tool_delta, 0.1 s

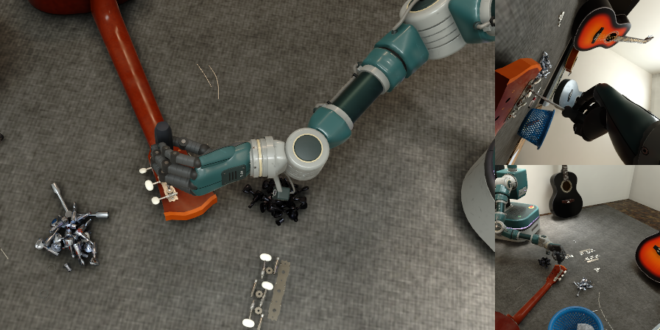R -63 847 458, -84 17 51, -54 -13 -83, 19, tips 3 28 123, 21 60 125, 4 63 126, -13 63 123, -27 63 109. Camera 1004, 7 88 46, 100 -8 0

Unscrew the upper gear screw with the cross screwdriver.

R502497499470501499485t506522494i499489496m501493497r501495498l500500500
